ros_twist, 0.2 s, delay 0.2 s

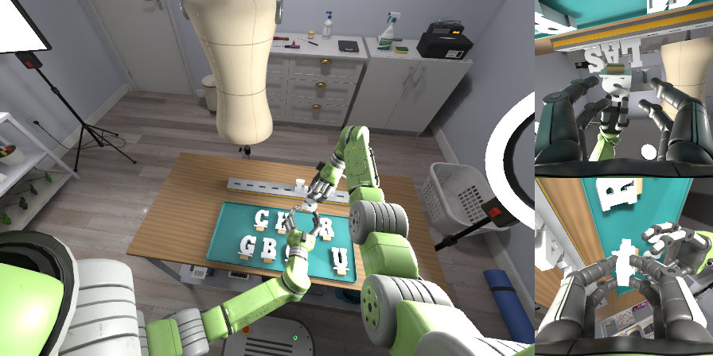R 566 -105 158, -33 35 -88, -93 6 37, 9, tips 18 -12 146, 18 13 145, -18 12 146, -18 -13 145. L 499 -75 128, 98 -11 -14, 14 98 16, 71, tips 18 44 147, 18 -43 147, -18 -31 146, -18 31 146. Base. Camera 109 9 837, 60 8 -79, 14 -99 0

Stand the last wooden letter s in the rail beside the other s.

right_twist: {linear: {x: 0.102, y: -0.224, z: -0.021}, angular: {x: -0.24, y: -0.62, z: 0.08}}
right_gripper: {position: 0.000}
right_thumb: {thumb_x: 0.000, thumb_y: 0.000, thumb_z: 0.000}
right_index: {index_x: 0.000, index_y: 0.000, index_z: 0.000}
right_middle: {middle_x: 0.000, middle_y: 0.000, middle_z: 0.000}
right_ring: {ring_x: 0.000, ring_y: 0.000, ring_z: 0.000}
left_twist: {linear: {x: -0.061, y: 0.093, z: 0.027}, angular: {x: 0.01, y: 0.70, z: 0.00}}
left_gripper: {position: 0.065}
left_thumb: {thumb_x: 0.000, thumb_y: 0.000, thumb_z: 0.000}
left_index: {index_x: 0.000, index_y: 0.000, index_z: 0.000}
left_middle: {middle_x: 0.000, middle_y: -0.005, middle_z: -0.001}
left_ring: {ring_x: 0.000, ring_y: 0.000, ring_z: 0.000}
cmd_vel: {linear: {x: 0.000, y: 0.000}, angular: {z: 0.00}}
